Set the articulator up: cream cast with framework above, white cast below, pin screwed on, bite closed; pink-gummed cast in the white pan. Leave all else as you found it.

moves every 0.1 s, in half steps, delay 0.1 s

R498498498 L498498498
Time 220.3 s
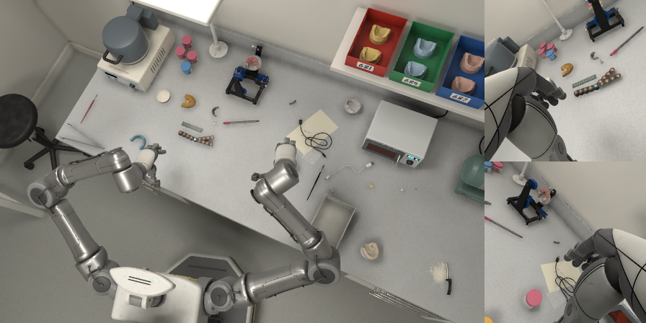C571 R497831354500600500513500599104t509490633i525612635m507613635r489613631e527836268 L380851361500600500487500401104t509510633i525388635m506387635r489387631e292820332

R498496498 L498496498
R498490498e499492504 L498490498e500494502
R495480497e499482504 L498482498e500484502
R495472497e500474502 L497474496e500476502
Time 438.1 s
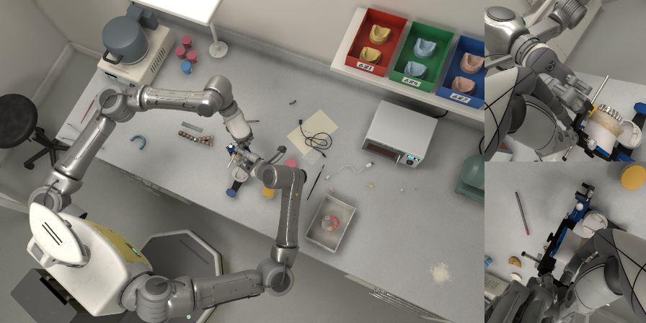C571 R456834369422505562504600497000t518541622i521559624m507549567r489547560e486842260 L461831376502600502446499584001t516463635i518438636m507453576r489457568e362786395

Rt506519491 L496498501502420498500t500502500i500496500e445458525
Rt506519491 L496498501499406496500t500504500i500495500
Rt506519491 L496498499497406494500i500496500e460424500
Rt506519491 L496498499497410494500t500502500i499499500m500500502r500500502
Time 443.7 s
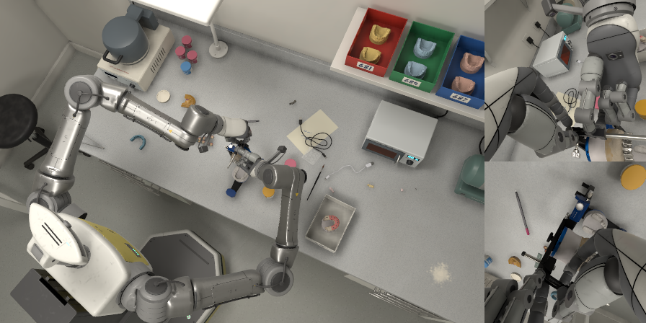C571 R456834369422505562504600497000t518541622i521560624m507549567r489547560e486842260 L461831376502600503400502492000t516462635i517438636m506453580r489456571e350759393

Rt510519491 L496500501500562502500t501490496i502511495m500500496r500500497e502550524
Rt510520490 L496500501500580502500t501486495i502515494e509582531
Rt510520490 L496500503500588502500t501487496r500500497
Rt510520491 L496498499500592502500t501488496m500500497r500500497
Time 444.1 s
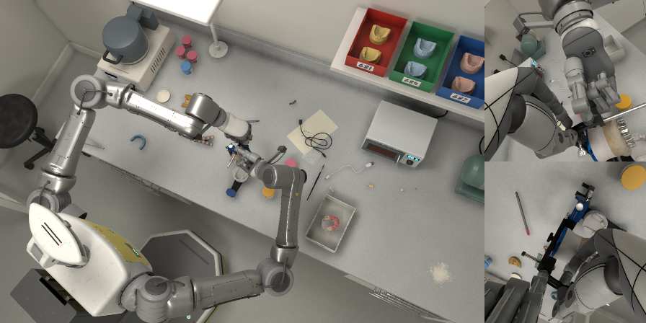C571 R456834369422505562504600497000t518541622i521560624m507549567r489547560e486842260 L461831376501600503407500537000t517460633i517439635m506452577r489456569e350768397

Rt510519491 L495498497500596502500t501488496m500500497r500500497
Rt510519490 L495498497500578502500t500494498i501507498m500500499r500500499
Rt510520490 L496498499500546502500t500499500i500499500m500500502r500500502
Rt510520490 L496498499500516502500t500500499m500500502
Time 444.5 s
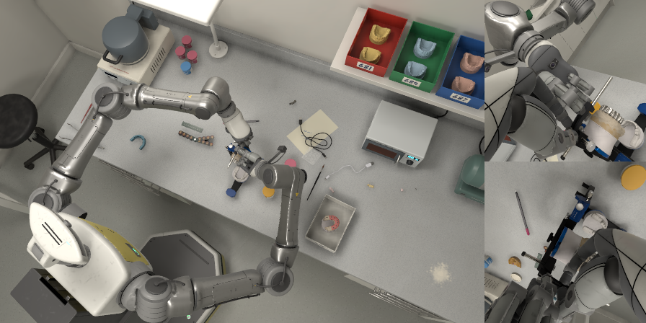C571 R456834369422505562504600497000t518541622i521560624m507549567r489547560e486842260 L460831376502600503443499582000t517461634i517439635m506452575r489456566e359783396

Rt510520491 L496498499500496500500t500501500i500499500
Rt510519491 L496498501500470500500i500499500e481484509
Rt510519491 L498498500500436498500t500501500
Rt510520490 L498498500500414498500t500501500i500498500e448438514
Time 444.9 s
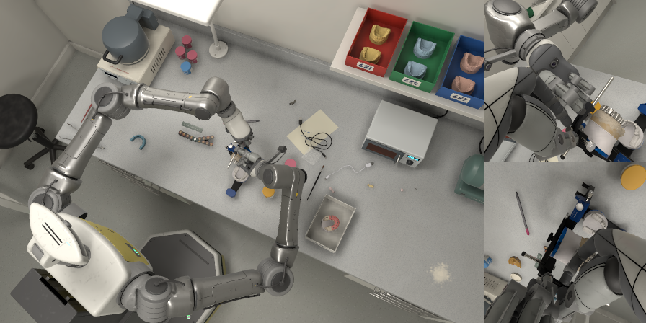C571 R456834369422505562504600497000t518541622i521560624m507549567r489547560e486842260 L461831376501600503434498575002t516463634i517437636m506452577r489456568e359783396

Rt510520490 L496498499497408496500
Rt510519491 L496498499497410494500
Rt510519490 L496498499499412494500t500499500
Rt510519490 L498498498499428496500t500499501i500503500m500501504r500500503e502444473
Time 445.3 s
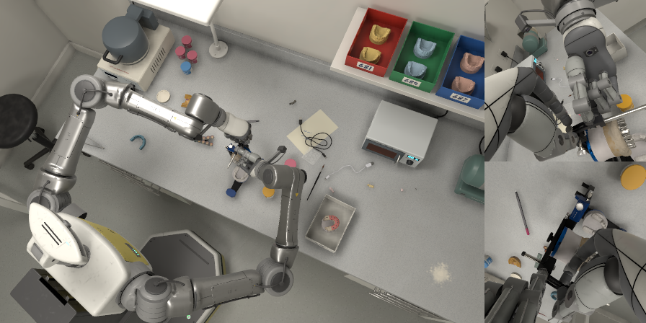C571 R456834369422505562504600497000t518541622i521560624m507549567r489547560e486842260 L460831376501600503402500519003t516464634i517436636m506452577r489456568e350767397

Rt510520490 L498498498499456496500t501497501i499500500
Rt510519491 L498498500500482498500t501497501
Rt510519491 L496500501500500498500i500499500
Rt510519491 L496500501500522500500t500496498i501506498m500500499
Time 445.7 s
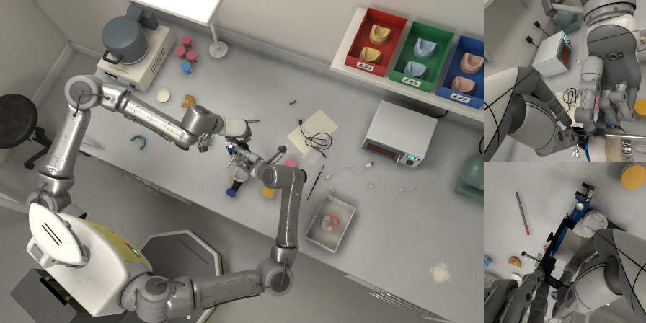C571 R456834369422505562504600497000t518541622i521560624m507549567r489547560e486842260 L461831376501600503400502491001t516462635i517436636m507453581r489456571e350759393

Rt510519491 L496500501502552502500t500494498i501508498m500500496r500500497
Rt510519491 L498498498502576502500t500494498i501509498e508570527
Rt510519490 L498498500502588502500t500493498i501509498m500500496r500500497
Rt510519490 L496498501501594504500t501490497i502509497m500500497r500500497
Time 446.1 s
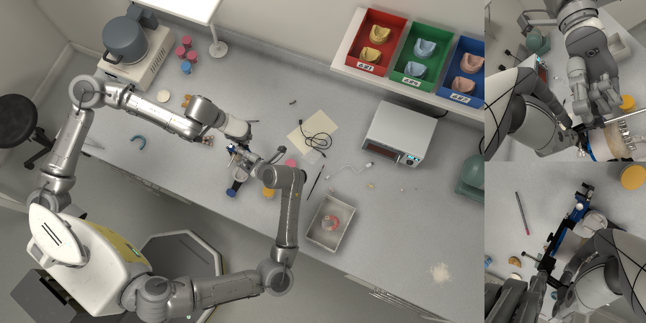C571 R456834369422505562504600497000t518541622i521560624m507549567r489547560e486842260 L461831376502600504405500532000t517461634i517439635m507453577r489456568e349766396

Rt510519491 L496498499501596504500t501489496i502510496m500500497r500500497
Rt510519491 L495498497498586502500t500493498i501507498r500500499
Rt510519491 L495498497498554502500t500499500i500501500m500500501r500500501
Rt510519491 L495498497500524502500t500501500i499499500m500500502r500500502
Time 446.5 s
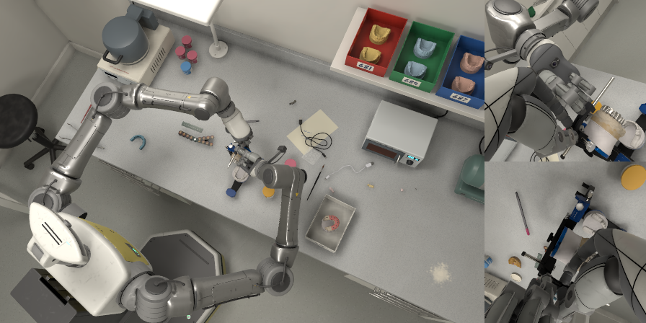C571 R456834369422505562504600497000t518541622i521560624m507549567r489547560e486842260 L460831376502600503442499581000t517461634i517439635m507453574r489456566e359783396

Rt510519491 L496498499500502500500i500499500
Rt510519490 L496500501500480500500t500501500i500498500
Rt510519490 L496500501500446500500e462468516
Rt510519491 L498498500500418498500t499503500i499496500
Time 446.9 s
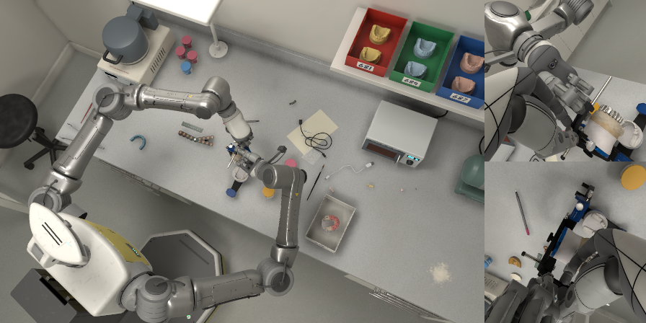C571 R456834369422505562504600497000t518541622i521560624m507549567r489547560e486842260 L460831376501600503437498578002t516463635i517437636m507453576r489456568e360784396

Rt510519491 L496496501499408496500
Rt510519491 L496496499497410494500t500501500
Rt510519491 L498498498497412494500m500500502r500500502
Rt510519491 L498498498499420494500t500497500i500503500m500500504r500500504e500436474
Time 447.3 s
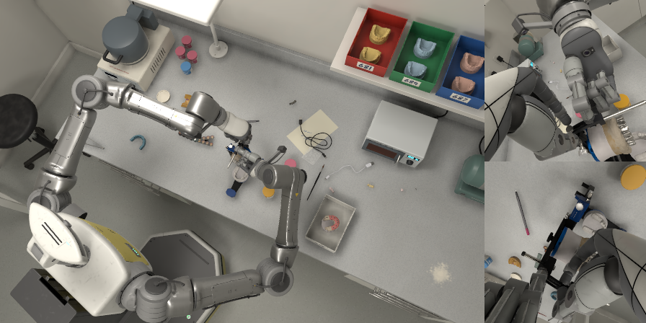C571 R456834369422505562504600497000t518541622i521560624m507549567r489547560e486842260 L460831376501600503403500524006t516465635i517434636m507453576r489456568e350769397

Rt510519491 L498498498499446496500t501494500i501505500
Rt510519491 L496498499500474498500t501494500i501506500
Rt510519491 L496500501500496500500t501494500i501506500
Rt510519491 L498500500502516500500t500496498i500505498
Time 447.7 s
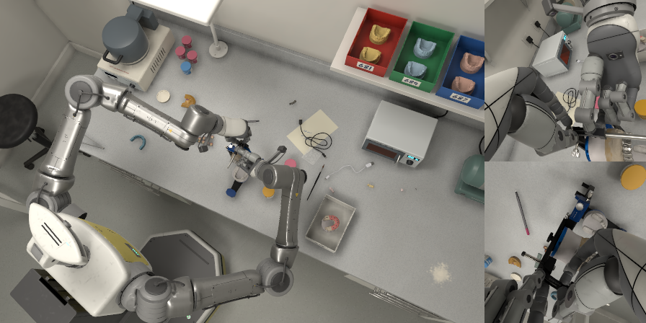C571 R456834369422505562504600497000t518541622i521560624m507549567r489547560e486842260 L460831376501600503400502491000t516461635i517437636m507453580r489456572e350760394

Rt510519491 L498500498502544500500t501491497i502510496m500500498r500500497
Rt510519491 L496500499500568502500t501486495i502514494m500500496e503554522
Rt510519491 L496500501501584504500t501485495r500500497e517590528
Rt510519491 L496498503501592504500t501485495i502514495m500500497r500500497
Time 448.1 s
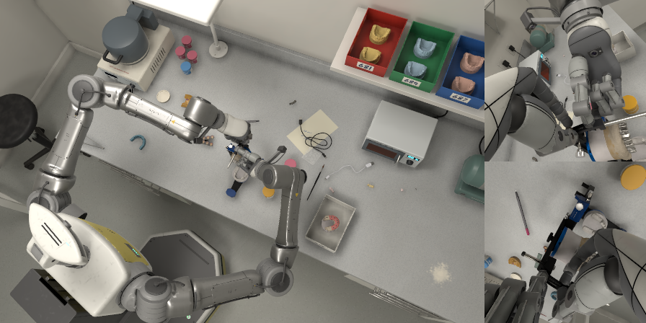C571 R456834369422505562504600497000t518541622i521560624m507549567r489547560e486842260 L460831376501600503404500527000t517460634i517439635m507452578r489456569e349765396

Rt510519491 L496498501500596502500t501485495m500500497r500500497
Rt510519491 L495498497500592502500t501486495m500500497r500500497
Rt510519491 L495498497498562502500t501486495m500500497r500500497
Rt510519491 Lt501486495m500500497r500499497
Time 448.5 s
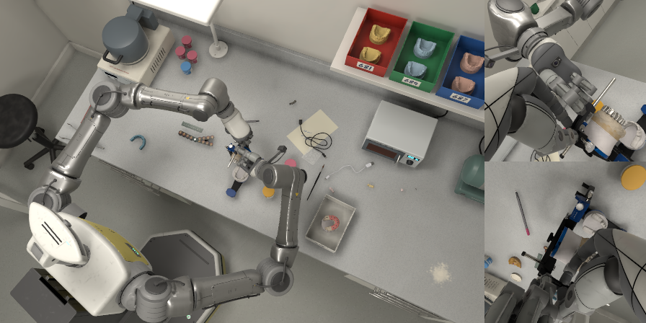C571 R456834369422505562504600497000t518541622i521560624m507549567r489547560e486841260 L460831376502600503440499580000t517461634i517440635m507452574r489456566e358782397

Rt510520491 Lt501485495m500500497r500499497
Rt510519491 L496500499500500500500t501485495m500500497r500499497
Rt510519491 Lt501489497i502509497m500500497
Rt510519491 Lt501493498i501505498r500499499
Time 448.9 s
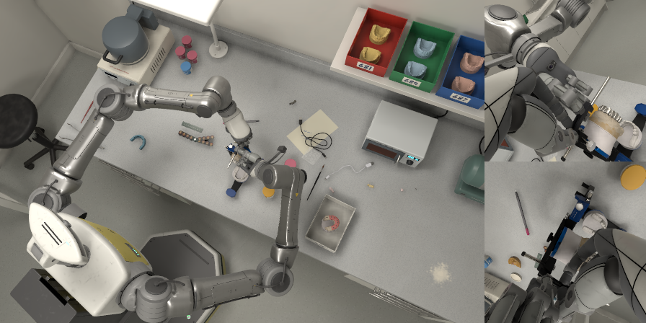C571 R456834369422505562504600497000t518541622i521560624m507549567r489547560e486842260 L460831375502600502444499583000t517461634i517440635m507452571r489455562e361784395

Rt510519491 L498498500502504500500t500497499i500502499m500500501r500500501
Rt510519491 L498500502502506502500t500499500i499500500
Rt510519491 L498500500500500500500t500501500
Rt510519491i502484490 L498498500500488500500i500499500
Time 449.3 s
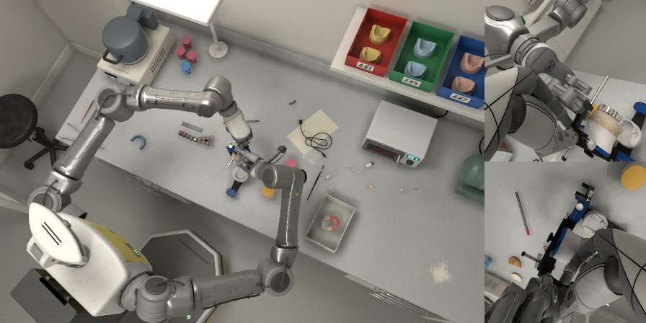C571 R456834369422505562504600497000t518541622i521560624m507549567r489547560e486842260 L460831376502600503446498584001t516462635i517438636m507452571r489455562e362785395

Rt510519491 L496498501500458498500e470476515
Rt510519491i502484491 L496498503500426498500t500502499i500497499
Rt510520491i503486492 L496498501499410496500t500503499i500496499
Rt510520491 L496496499499408496500i499496500e461418496
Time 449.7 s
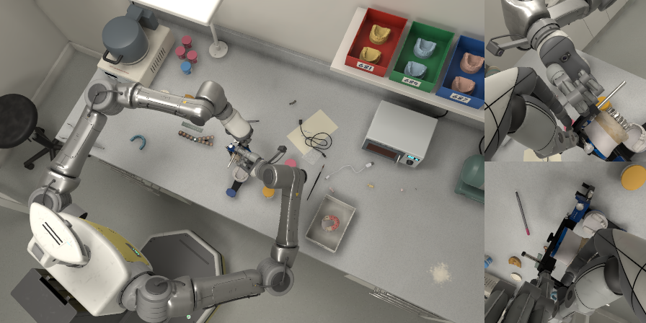C571 R456834369422505562504600497000t518541622i520560623m507549567r489547560e486842260 L461831376501600503419499558003t516463634i517436635m507452571r489455562e355779397

Rt510519491i502484491 L495496497497410494500m500500501r500500501
Rt510519491 L498496498497414494500t500500501i499498501m500501509r500502509
Rt510519491 L498498498499438496500t500496500i500503500
Rt510519491 L498500498502466498500i501505500r500501507
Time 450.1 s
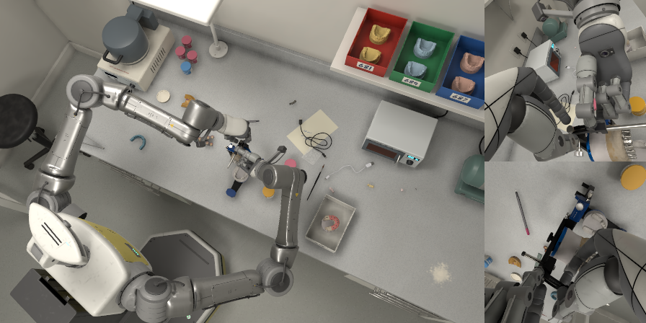C571 R456834369422505562504600497000t518541622i521560624m507549567r489547560e486842260 L461831376501600502400501499007t516466634i516433636m507453576r489456567e349763395

Rt510519490i502484490 L496500501500492498500t501495500i501505500
Rt510519490 L496498501500508498500t501496500i501505500
Rt510519491i502484491 L496498501500536500500t500501500i501505500
Rt510519491i503485492 L498500500502566502500t500497499i500505499
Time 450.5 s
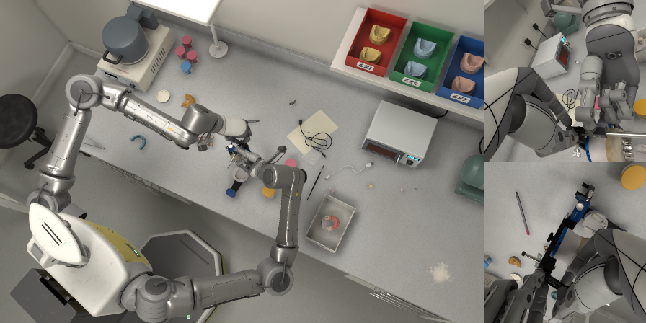C571 R456834369422505562504600497000t518541622i519560623m507549567r489547560e486842260 L460831376502600503400502496000t517462634i517437636m507453580r489457571e349761394

Rt510519491 L498500500503584504500t500492497i501510496m500500497r500500497e516580524
Rt510519491i502484491 L496500501503592504500t501486495i502514494
Rt510519491 L496500501501596504500t501486495m500500496r500500497
Rt510519491 L496498499498596502500t501488496i502512495r500500497
